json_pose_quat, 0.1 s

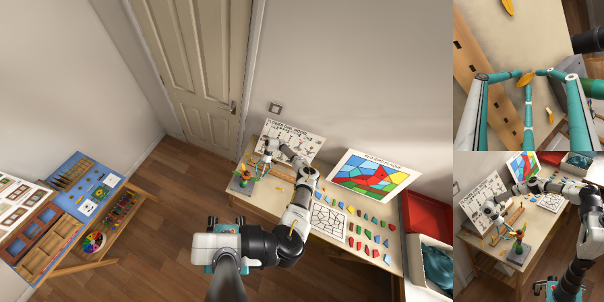R 470 -263 18, -55 16 -82, -15 95 28, 36, tips 0 -24 199, 21 12 200, -21 12 199. Base. Camera 52 -7 1156, 49 1 -87, 2 -100 0
{"arm": {"position": [0.470, -0.263, 0.018], "rotation": [0.275, 0.114, -0.948, -0.115], "gripper": 0.036, "thumb": [0.000, -0.024, 0.199], "index": [0.021, 0.012, 0.200], "middle": [-0.021, 0.012, 0.199]}, "base": [0.000, 0.000, 0.000]}

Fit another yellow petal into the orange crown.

{"arm": {"position": [0.470, -0.263, 0.016], "rotation": [0.275, 0.115, -0.948, -0.116], "gripper": 0.028, "thumb": [0.000, -0.020, 0.200], "index": [0.016, 0.009, 0.200], "middle": [-0.018, 0.010, 0.200]}}
